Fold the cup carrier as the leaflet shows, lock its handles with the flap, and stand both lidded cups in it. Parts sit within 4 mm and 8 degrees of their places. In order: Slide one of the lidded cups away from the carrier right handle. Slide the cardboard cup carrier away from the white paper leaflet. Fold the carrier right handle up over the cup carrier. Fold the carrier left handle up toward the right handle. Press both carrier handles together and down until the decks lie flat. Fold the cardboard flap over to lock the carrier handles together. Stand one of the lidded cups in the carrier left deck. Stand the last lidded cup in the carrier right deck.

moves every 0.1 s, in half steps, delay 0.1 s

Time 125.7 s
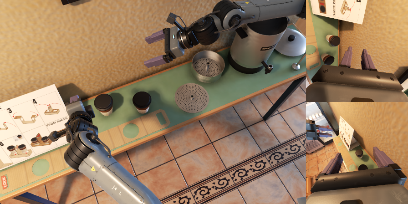C562 R493690397413550502502500600094e626657419 L433708357467557575477418553030e512665255

R500542500e500542500 L500544500e500542500
R500542500e500542500 L500542500e500542500
R500540500e500540500 L500538500e500540500
R500540500e500540500 L500540500e500540500
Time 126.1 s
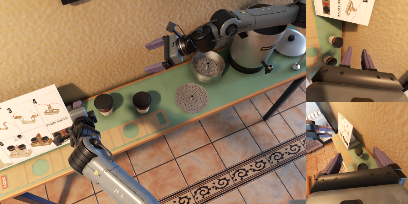C562 R493699397413550502502500600094e626666419 L433717357467557575477418553030e512674255

R500538500e500540500 L500540500e500540500
R500540500e500540500 L500540500e500540500
R500540500e500540500 L500538500e500540500
R500538500e500540500 L500538500e500540500
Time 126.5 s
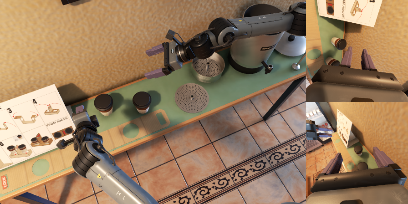C562 R493708397413550502502500600094e626675419 L433726357467558575477418553030e512683255

R500542500e500540500 L500542500e500540500
R500542500e500540500 L500542500e500540500
R500538500e500540500 L500540500e500540500
R500538500e500540500 L500538500e500540500
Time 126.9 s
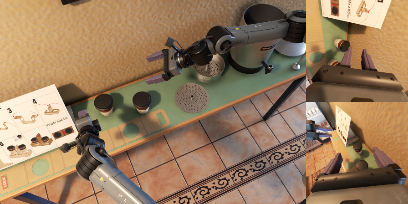C562 R493717397413550502503500600094e626684419 L433735357467558575477418553030e512692255

R500538500e500540500 L500538500e500540500
R500542500e500540500 L502540501e500540500
R500540500e500540500 L502540501e500540500
R500538500e500538500 L500540500e500538500
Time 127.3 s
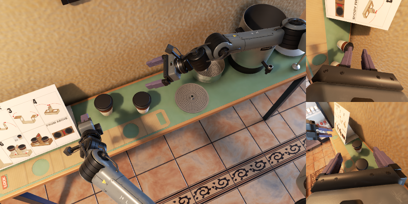C562 R493726397413550502502500600094e626693419 L433744357467557575477418553030e512701255

R501536498e500538500 L498538499e500538500
R500540500e500540500 L498540499e500540500
R500540500e500540500 L500538500e500540500
R500540500e500540500 L502540501e500540500
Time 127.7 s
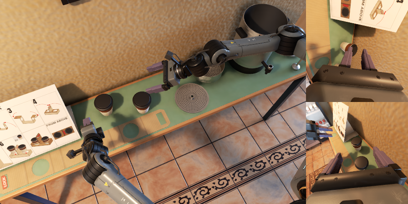C562 R493734397413550502502500600094e626700419 L433752357467557575477418553030e512708255

R500540500e500540500 L500540500e500540500
R500542500e500540500 L500542500e500540500
R500540500e500540500 L500540500e500540500
R500538500e500538500 L500538500e500540500
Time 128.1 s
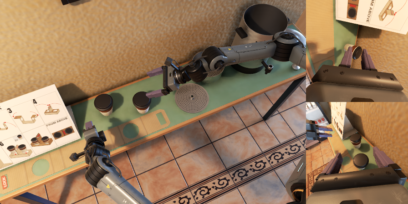C562 R493743397413550502502500600094e626709419 L433761357467558575477418553030e512717255

R500536500e500538500 L500536500e501538498
R500538500e500538500 L500538500e500538500
R500540500e500538500 L500538500e500538500
R500540500e500538500 L500540500e500538500
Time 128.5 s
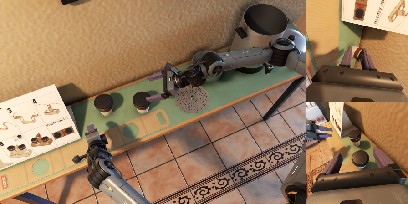C562 R493752397413550502502500600094e626717419 L433769357467557575477418553030e512726255

R500538500e500538500 L500538500e500538500
R500536500e500538500 L500536500e500538500
R500536500e500538500 L500536500e500538500
R500534500e500536500 L500534500e499538497
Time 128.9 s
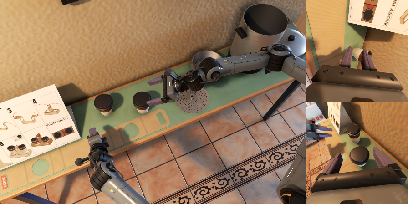C562 R493761397413550502503500600094e626728419 L433779357467557575477418553030e512736255

R500528500e499536502 L500528500e497536497
R500520500e499526502 L500520500e499526497
R500514500e500514500 L500514500e500516500
Re500506500 L498508499e500508500
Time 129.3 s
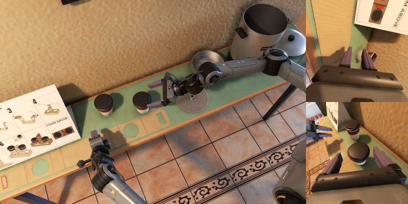C562 R493767397413550502502500600094e626734419 L433784357467558575477418553030e511742255

hold
hold
hold
hold
R493510501
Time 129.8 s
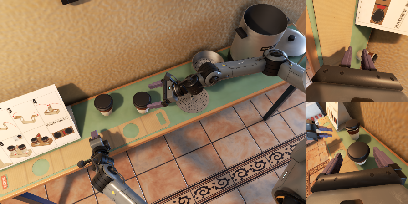C562 R493767397413550502503500600094e626734419 L433785357467557575477418553030e511743255

R484520502
R473530501 L500500500
R467536500
R467534500
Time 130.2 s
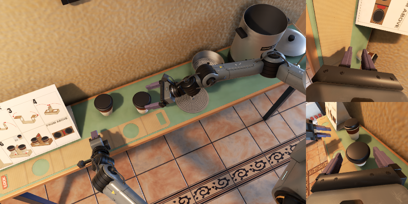C562 R490771397413550502502500600094e624735417 L433785357467557575477418553030e511743255

R471526500
R479516502502500501500
R486510502
hold
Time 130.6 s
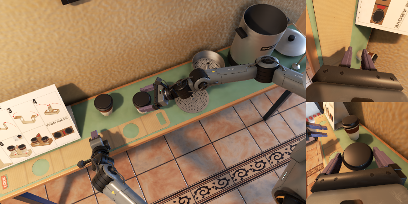C562 R483777398413550502502500600094e618737412 L433785357467558575477418553030e511743255

R498502499
R500500500500500500489
hold
hold
hold
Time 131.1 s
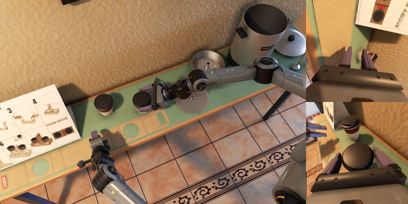C562 R483778398413550502502500600094e617737411 L433785357467558575477418553030e511743255

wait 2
R500500500500500500494
R500496504
R502492510
R503486521
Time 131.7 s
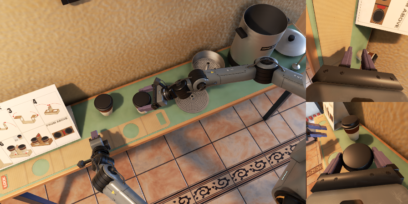C562 R483777398413550502502500600088e617737411 L433785357467558575477418553030e511743255

R507484532
R511490544
R512496551
R513500554
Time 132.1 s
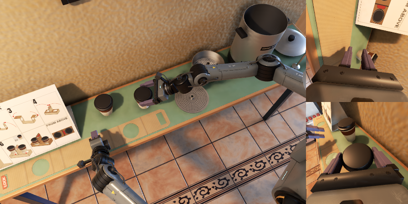C562 R484775405413550502502500600088e620735414 L433785357467557575477418553030e511743255

R511502549
R507508534
R502512519
R502510510
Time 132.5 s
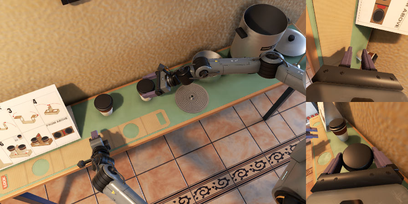C562 R487776415413550502502500600088e622734416 L433785357467557575477418553030e511743255

R502506505
R501504503
hold
hold
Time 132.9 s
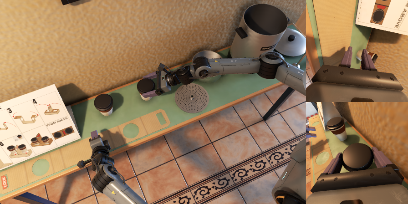C562 R487777416413550502502500600088e623735416 L433785357467558575477418553030e511743255

R500500500
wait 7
R500500500500500500510
hold
hold
hold
hold
R504498500 L502500501
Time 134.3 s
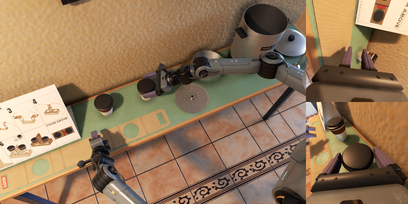C562 R487778416413550502502500600094e623735416 L433785357467557575477418553030e511743255

R511496500 L504502502
R523488502 L504502502
R537474501
R544460500 L502500501
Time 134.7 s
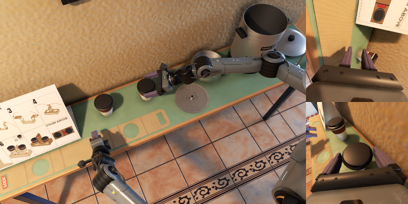C562 R491775416413550502502500600094e628734420 L434785357467557575477418553030e512743254

R546450496
R541454483494504504500
R532466464485508509500
R521482444480510511500
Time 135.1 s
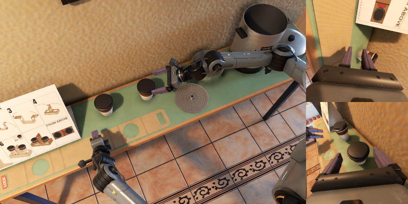C562 R500765414412548503505503600094e637733425 L434785357467557575477418552030e512743254

R514492431474514514500
R509498427473516516500
R509500427473516516500
R509498427473516516500
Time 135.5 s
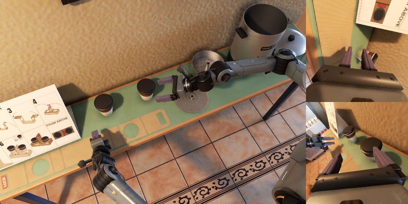C562 R503764400408540504513520597094e640740424 L434785357467558575477418553030e512743254

R510500425473516516500
R510500425472516518500
R509500427472516518500
R509500427473516516500
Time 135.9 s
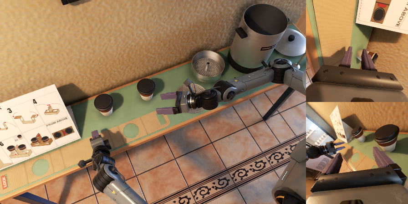C562 R505763384405529508520543588094e640751418 L434785357467558575477418553030e512743254

R509498427473516516460
R511500428473516516460
R511500428472516518460
R511500428474516519500
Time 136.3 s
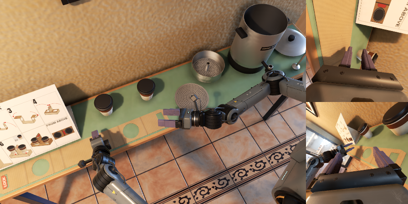C562 R507763368403519515524563574094e635761408 L434785357467558575477418553030e512743254

R512500431475516517500
R513502433473518516460
R510506439473518516466
R505522454473516516500
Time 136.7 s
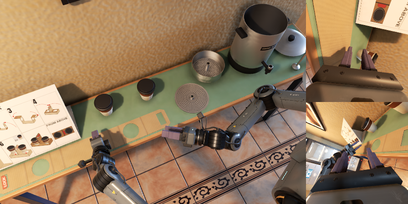C562 R510764352403510524522580556054e627769393 L434785357467558575477418553030e512743254

R501542478472516518500
R500558500472518518500
R498568510473518516500e508526449
R497572512473516516500e508522453
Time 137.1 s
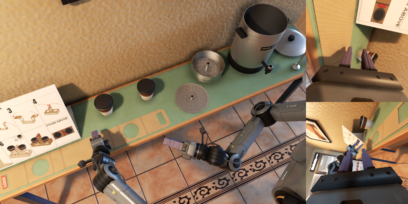C562 R510772346406503534516592535030e625776377 L434785357467558575477418553030e512743254

R496574514473516516500e508520449 L500500500
R497574516474516514500
R496570518474516514500
R495558515477512512500
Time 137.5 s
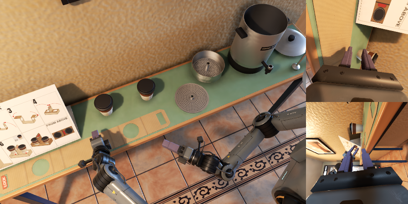C562 R510789349411500545507599514030e626781366 L434785357467557575477418553030e512743254

R497540512483508508500
R499522508491504505500
hold
R500502500
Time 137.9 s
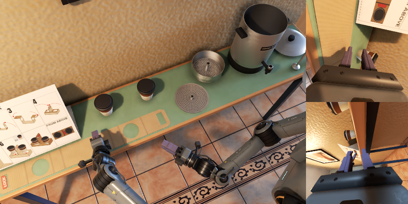C562 R509798352414500551500600500030e626782358 L434786357467557575477418553030e512743254

hold
hold
L500506500
L500514500
L500526500
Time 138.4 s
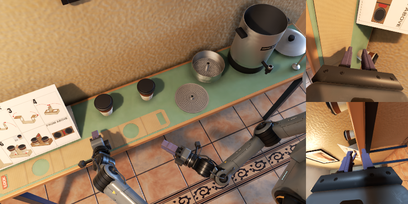C562 R509798352414500551500600500030e626782358 L434787357467558575477418553030e512744254

L500536500
L500532500
L502520501
L504510495
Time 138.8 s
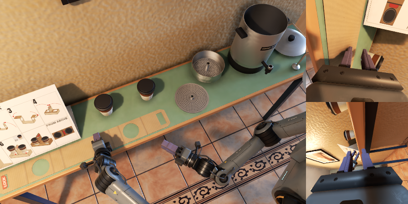C562 R509798352414500551500600500030e627782358 L434793357467557575477418552030e513745256

L511508490
L524510480
L537510471
L544510467
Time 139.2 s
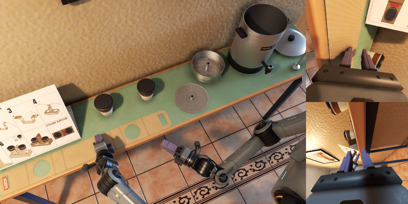C562 R509798352414500551500600500030e627782358 L438793354467557575477418552030e514748248

L544510467
L537510473
L529510480
L519508487
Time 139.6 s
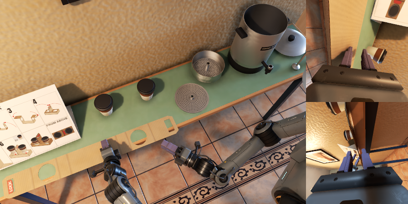C562 R509798352414500551500600500030e627782358 L444793349466556575477417552030e516749240

hold
hold
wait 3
R503500497
hold
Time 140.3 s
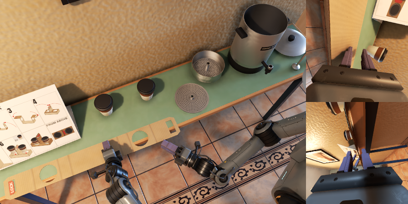C562 R509798352414500551500600500030e627782358 L445793348467557575477418552030e517749238

hold
R500502500
R498502504500502500500
R496500509
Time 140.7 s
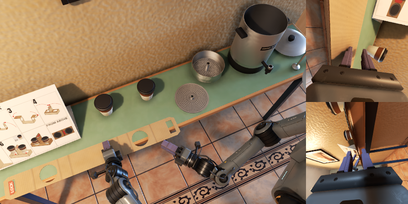C562 R509798352414500551500600500030e627782357 L445793348467557575477418552030e517749238

R493500515500502500500
R491500520500504500500
R492500518
R495500511
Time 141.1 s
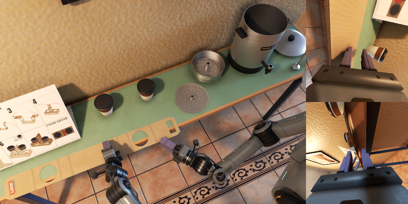C562 R507798356416499554500600501030e625781357 L445793348467557575477418552030e517749238

R499500506
hold
hold
R501502498500502500470
